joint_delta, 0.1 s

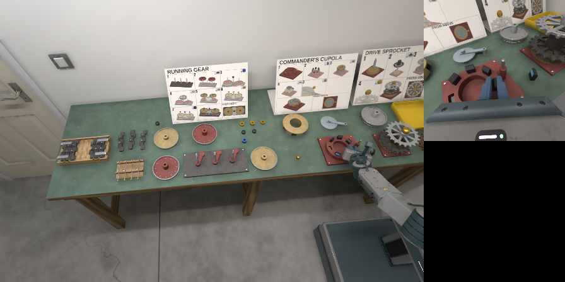R joints -15 58 -66 131 -36 10 -60, 273 -400 52, -36 -76 -54, -90 43 0, 11. Torso joints 521. Base. Camera 988 168 1127, -2 -53 -84, -100 9 -3

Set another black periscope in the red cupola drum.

R500500500500500500500510 B500500500
